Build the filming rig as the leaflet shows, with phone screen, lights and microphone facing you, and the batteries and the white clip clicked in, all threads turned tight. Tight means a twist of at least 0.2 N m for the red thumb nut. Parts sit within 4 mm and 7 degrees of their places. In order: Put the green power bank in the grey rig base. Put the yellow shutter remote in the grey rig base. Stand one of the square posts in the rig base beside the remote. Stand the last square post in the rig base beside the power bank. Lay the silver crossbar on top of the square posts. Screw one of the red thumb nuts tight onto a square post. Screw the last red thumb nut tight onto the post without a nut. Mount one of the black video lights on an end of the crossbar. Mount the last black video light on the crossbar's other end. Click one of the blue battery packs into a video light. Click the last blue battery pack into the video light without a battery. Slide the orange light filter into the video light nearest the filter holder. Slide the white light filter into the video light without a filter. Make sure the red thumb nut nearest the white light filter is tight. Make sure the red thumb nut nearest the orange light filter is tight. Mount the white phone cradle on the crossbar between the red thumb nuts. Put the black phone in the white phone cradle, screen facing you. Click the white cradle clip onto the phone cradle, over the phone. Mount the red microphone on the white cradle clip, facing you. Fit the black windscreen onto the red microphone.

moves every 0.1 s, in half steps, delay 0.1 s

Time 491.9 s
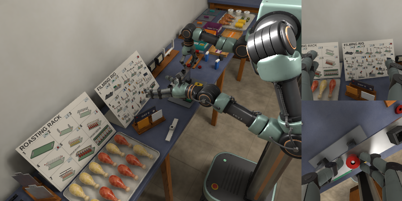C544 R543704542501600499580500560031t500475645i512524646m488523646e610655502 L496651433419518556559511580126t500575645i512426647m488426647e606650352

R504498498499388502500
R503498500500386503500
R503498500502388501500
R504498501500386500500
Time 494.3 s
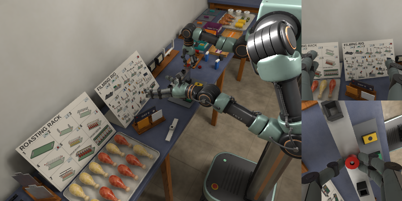C544 R542704543500600499571499430022t500480645i512519646m488519646e610655503 L496651433419518556559511580126t500575645i512426647m488426647e606650352

R503498500500542500500t500505500i500496500m500496500
R504498501500588500500t500504498i500497499m500498499
R504498501500608500500t500512495i500491497m500491497
R504498501500612500500t500520491i500485494m500485494
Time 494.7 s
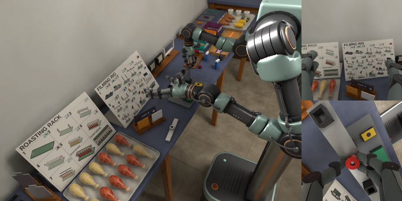C544 R543704543500600499527499404017t500482645i512517646m488516646e611655503 L496651433419518556559511580126t500575645i512426647m488426647e606650352

R503498500500612500500t500518492i500487495m500486495
R503498500501612498500t500518492i500486495m500485495
R504498498501612498500i500485494m500485494
R504496498500612500500t500519491
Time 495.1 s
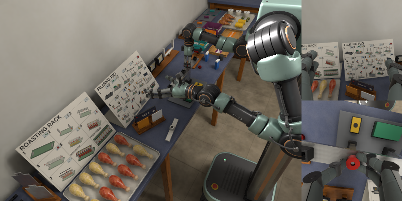C544 R543705543500600500447500415015t500483645i512516646m488515646e611655503 L496651433419518556559511580126t500575645i512426647m488426647e606650352

R504498498500612500500
R504498498500614500500t500520491i500485494m500485494
R504496498501612498500t500521490i500484493m500484493
R502496497501612498500
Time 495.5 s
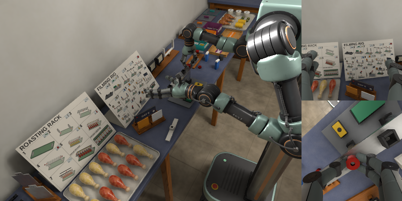C544 R544705543500600500402500481015t500484645i512516646m488515646e611655503 L496651433419518556559511580126t500575645i512426647m488426647e606650352

R502498497500614500500
R502498497500614500500
R502496497500612500500
R502496497500612500500
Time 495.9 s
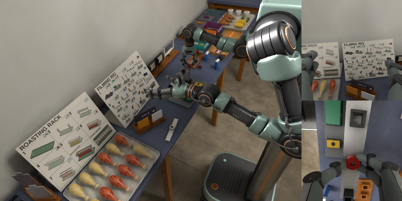C544 R543705542500600500420500560015t500483645i512516646m488515646e612656502 L496651433419518556559511580126t500575645i512426647m488426647e606650352

R500498497500614500500
R500498497500612500500
R500496497500614500500
R501496498500614500500
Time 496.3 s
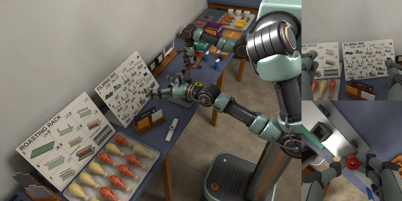C544 R543705542500600500490500600015t500483645i512516646m488515646e611656502 L496651433419518556559511580126t500575645i512426647m488426647e606650352

R500498497498614499500
R500498497498614499500
R501496498500614500500
R500498500501612498500
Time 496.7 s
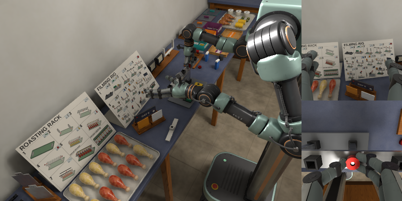C544 R543705542500600499568500573015t500483645i512516646m488515646e611655502 L496651433419518556559511580126t500575645i512426647m488426647e606650352

R500498500501612498500
R500498500500612500500
R502498501500614500500
R502498501500606500500
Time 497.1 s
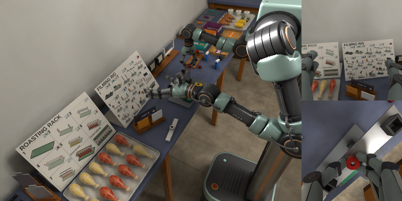C544 R542705542500600500600500500015t500484645i512516646m488515646e611655503 L496651433419518556559511580126t500575645i512426647m488426647e606650352

R501498498500568500500
R501498498500526500500
hold
hold
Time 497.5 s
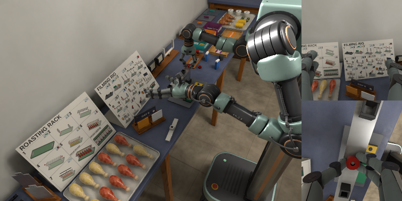C544 R542705543500600499596500470015t500483645i512516646m488515646e611655503 L496651433419518556559511580126t500575645i512426647m488426647e606650352

Rt500516493i500488495m500488495
Rt500506498i500496499m500496499
Rt500499500i500501500m500501500
Rt500498500i500502500m500502500
Rt500497500i500503500m500503500
Rt500496500i500504500m500504500
Rt500495500i500505500m500506500
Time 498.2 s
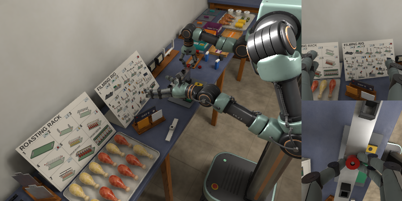C544 R542705542500600499596500470023t500479645i512520646m488519646e610655503 L496651433419518556559511580126t500575645i512426647m488426647e606650352

Ri500505500
R503498500
R503496500i500501500
R503496500500494500500i500500501
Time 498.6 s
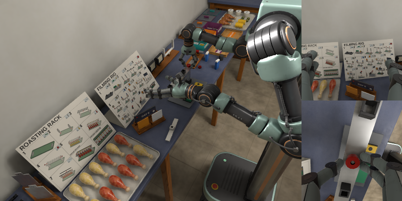C544 R542705542500600499596500470031t500476645i512524646m488523646e610655503 L496651433419518556559511580126t500575645i512426647m488426647e606650352

R503496500500454500500
R501496498500412500500
R502496497500392500500
R502498497499386502500
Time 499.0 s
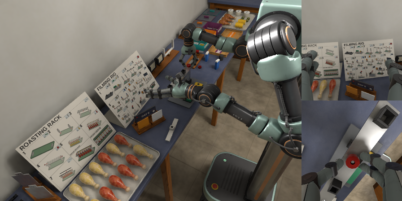C544 R542704542501600499597499523031t500476645i512524647m488524646e610655502 L496651433419518556559511580126t500575645i512426647m488426647e606650352

R504498498499388502500
R504496498500388503500
R504498498502386501500
R504498498500388500500
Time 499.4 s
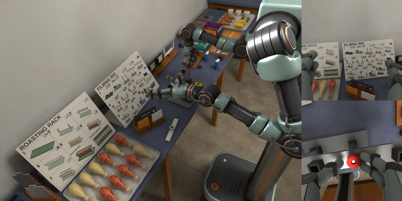C544 R543704542500600500549500587031t500476645i512524647m488524646e611655502 L496651433419518556559511580126t500575645i512426647m488426647e606650352

R504498501500386500500
R503498502499386502500
R504498501499386502500
R504498501500386500500
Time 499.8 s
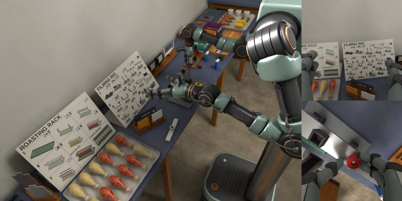C544 R543704542500600499468501595031t500476645i512524647m488524646e611655502 L496651433419518556559511580126t500575645i512426647m488426647e606650352

R503498500500388500500
R503498500499388502500
R502498501499386502500
R502498501500388500500
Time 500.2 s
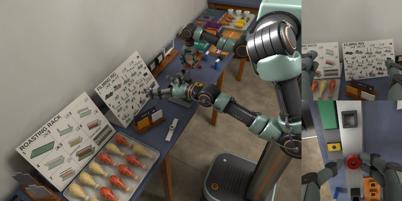C544 R544704542500600499409501540031t500476645i512524647m488524646e612655503 L496651433419518556559511580126t500575645i512426647m488426647e606650352

R502498501502388501500
R502498501499386502500
R502498501500388500500
R499498502500386500500
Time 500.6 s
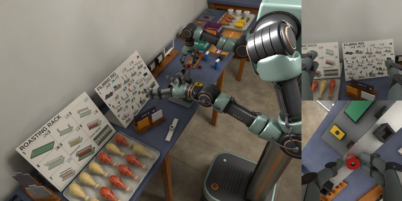C544 R544704543500600500409500459031t500476645i512524647m488524646e611655503 L496651433419518556559511580126t500575645i512426647m488426647e606650352

R500498500499388502500
R500498500499386502500
R500500500500388500500
R500500500502388501500
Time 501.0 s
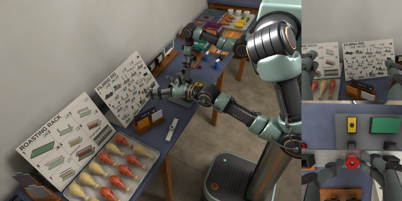C544 R543704543500600499469499405031t500476645i512524647m488524646e611655503 L496651433419518556559511580126t500575645i512426647m488426647e606650352

R500500497499390502500
R500500497500388500500t500503501i500495500m500497501
R501498498500386500500t500511501i500488500m500489501
R501498498499396502500t500508500i500492499m500492500
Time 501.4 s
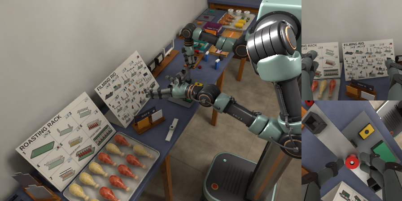C544 R543704543501600499549499413023t500479646i512519647m488520647e610655503 L496651433419518556559511580126t500575645i512426647m488426647e606650352

R501498498499432502500t500510496i500491497m500492497
R501500498502482501500t500522488i500482492m500484492
R501500498500540500500t500534479i500473486m500474487
R503498500500586500500t500535478i500472485m500474487
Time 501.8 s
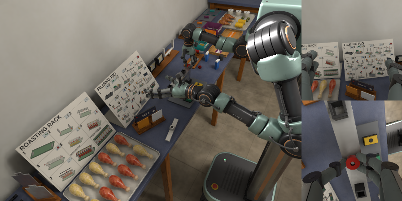C544 R542705543500600499563499422014t500484644i512516646m488515645e611655503 L496651433419518556559511580126t500575645i512426647m488426647e606650352

R504496501501606498500t500535478i500470485m500473487
R503496500501608498500
R503496500500608500500
R503496500502610501500
